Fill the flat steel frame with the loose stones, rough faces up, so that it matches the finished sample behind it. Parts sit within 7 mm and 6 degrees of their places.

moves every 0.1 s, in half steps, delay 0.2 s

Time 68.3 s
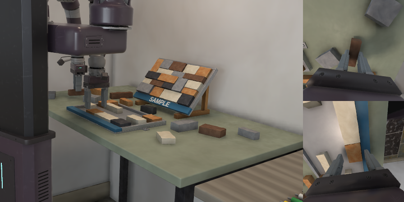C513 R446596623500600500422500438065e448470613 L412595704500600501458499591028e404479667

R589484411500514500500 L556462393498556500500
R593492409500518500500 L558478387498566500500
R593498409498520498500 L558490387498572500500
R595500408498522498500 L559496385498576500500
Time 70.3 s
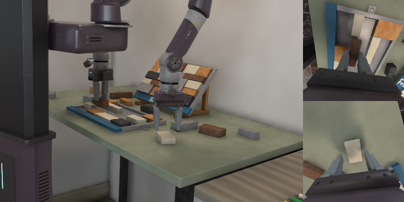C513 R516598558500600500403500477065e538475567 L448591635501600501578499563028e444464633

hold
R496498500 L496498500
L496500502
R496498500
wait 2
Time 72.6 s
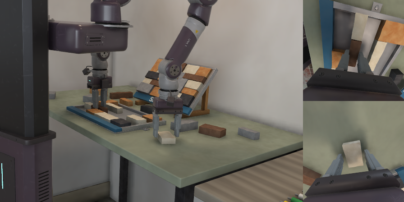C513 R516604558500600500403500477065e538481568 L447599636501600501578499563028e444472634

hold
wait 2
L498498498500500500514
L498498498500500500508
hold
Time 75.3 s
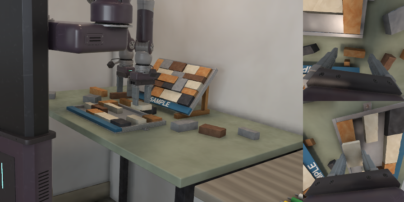C513 R491592623500600499422499438048e489464611 L471594684500600499447500584094e442482650

R498502500 L502502500
hold
hold
hold
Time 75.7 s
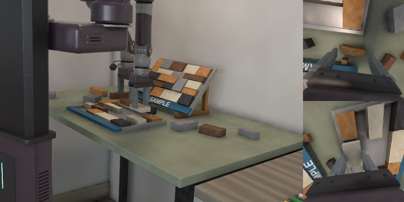C513 R490594626500600500422500437048e487468613 L473596685500600500443500582094e441487651

hold
R500498498
R502498496 L500498494
hold
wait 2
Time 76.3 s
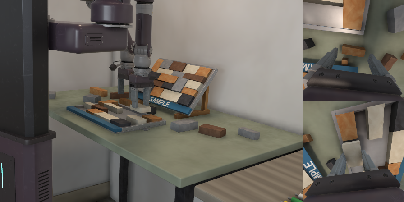C513 R491595625500600500422500437048e487468613 L473597685500600500444500583094e442487651

R500502498 L500506498
R500508498502500500500 L500514496
R500512498 L500518496
R500514498 L498518498
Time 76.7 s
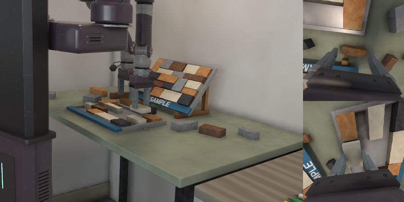C513 R491595625500600500422500437048e487468613 L473598685500600500444500583094e442488651

R500516498 L498514498
R500516498 L498508496
R502510498 L500502498
R504506498
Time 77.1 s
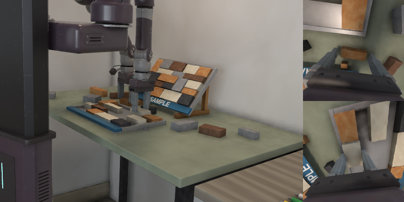C513 R491599625500600501422500437048e488472613 L473602685500600500444500583094e442492651

R504504498
R504504498
hold
R502502500
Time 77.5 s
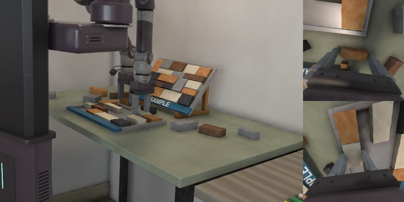C513 R491601625500600500422500437048e488474613 L473602685500600500444500583094e442492650

hold
hold
hold
L500498498500500500463
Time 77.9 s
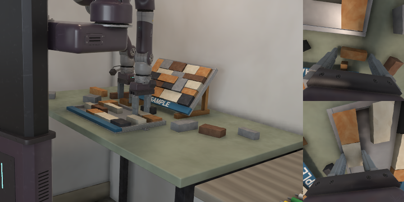C513 R492602625500600500422500437048e489475613 L473602685500600500444500583094e442493650

hold
hold
hold
hold
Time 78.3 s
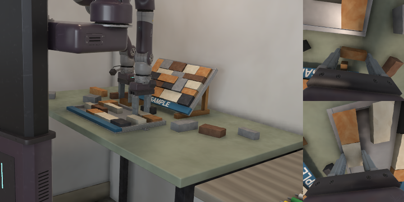C513 R492602625500600500422500437048e489475613 L473602685500600500444500583078e442493650

hold
R500498498500500500500
hold
hold
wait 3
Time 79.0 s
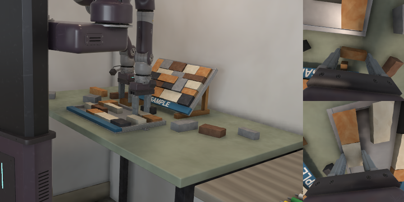C513 R492602625500600500422500437048e489475613 L473602685500600500444500583078e442493651

hold
hold
R500498498500500500514
R500498498500500500508
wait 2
R500494498 L500492496
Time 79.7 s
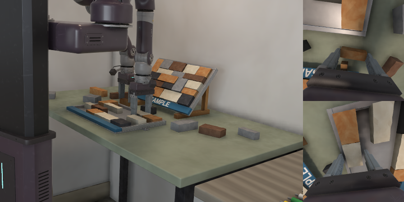C513 R492602625500600500422500438060e489475613 L473602685500600500444500583078e442492651

R500474498502498500500 L499470492
R510456493502498498496 L500446480
R536452471 L504434444
R566460447 L507432407500498502500
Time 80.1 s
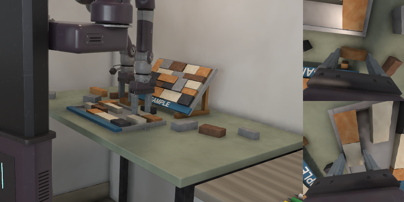C513 R492600625500600501422500437056e489473613 L473600684500600500444500583078e442489650

R587474431 L509446379
R598486422 L511466361498498502500
R602494422498500500500 L511484355498496500500
R603496426 L509494355498496500500
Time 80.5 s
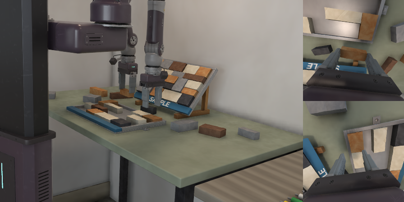C513 R505591616501600501423501437052e501464606 L474587667501600501443499582078e446470641

R603496428 L507498353496496500500
R603496428 L509500353498496500500
R605496428 L509502355498496500500
R605498430 L507506357
